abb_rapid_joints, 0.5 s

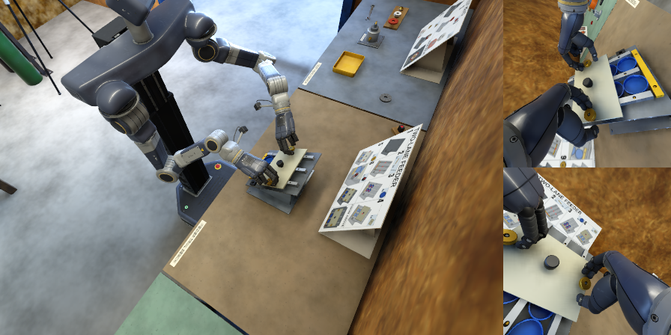R joints -4 13 -22 112 -25 -64 28, 540 -84 143, 50 0 -87, 87 -3 50, 40, tips 14 17 123, 25 73 127, 6 71 126, -10 40 65, -22 39 59. L joints 48 56 -76 103 59 -55 -37, 540 84 143, 50 -1 -87, -27 95 -16, 40, tips 17 -17 122, 24 -71 125, 7 -73 127, -10 -41 64, -21 -39 59. Torso joints 619. Base. Camera 811 -485 1008, -35 41 -84, 84 53 -10
T_ROB_R: MoveAbsJ [-4.1,12.7,-22.1,112.2,-25.2,-63.7,28.4], vmax, fine, tool0;
T_ROB_R: g_MoveTo 40.0;
T_ROB_R: Set_thumb [13.8,16.7,123.1];
T_ROB_R: Set_index [24.5,72.7,126.6];
T_ROB_R: Set_middle [5.8,70.6,125.6];
T_ROB_R: Set_ring [-9.7,40.3,65.0];
T_ROB_R: Set_little [-21.5,39.0,59.1];
T_ROB_L: MoveAbsJ [48.2,55.5,-75.9,102.8,58.6,-55.2,-37.0], vmax, fine, tool0;
T_ROB_L: g_MoveTo 39.9;
T_ROB_L: Set_thumb [16.7,-17.0,122.4];
T_ROB_L: Set_index [23.6,-70.8,124.9];
T_ROB_L: Set_middle [6.8,-73.0,126.9];
T_ROB_L: Set_ring [-10.2,-40.8,63.7];
T_ROB_L: Set_little [-21.2,-39.1,58.5];
Set_torso [619.4];
Set_base [0.0,0.0,0.0];

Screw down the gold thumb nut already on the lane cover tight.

T_ROB_R: MoveAbsJ [15.4,20.5,-24.7,109.5,26.6,-69.5,-41.0], vmax, fine, tool0;
T_ROB_R: g_MoveTo 28.5;
T_ROB_R: Set_thumb [14.2,23.5,124.0];
T_ROB_R: Set_index [23.5,65.1,125.9];
T_ROB_R: Set_middle [5.9,65.9,125.6];
T_ROB_R: Set_ring [-9.8,40.6,65.3];
T_ROB_R: Set_little [-21.5,39.0,59.2];
T_ROB_L: MoveAbsJ [40.1,26.0,-67.9,113.1,-1.0,-60.6,16.6], vmax, fine, tool0;
T_ROB_L: g_MoveTo 30.4;
T_ROB_L: Set_thumb [14.9,-22.0,124.4];
T_ROB_L: Set_index [23.5,-65.4,125.6];
T_ROB_L: Set_middle [5.9,-66.3,126.0];
T_ROB_L: Set_ring [-10.2,-40.8,65.7];
T_ROB_L: Set_little [-21.2,-39.1,60.0];
Set_base [0.4,-0.3,-0.1];
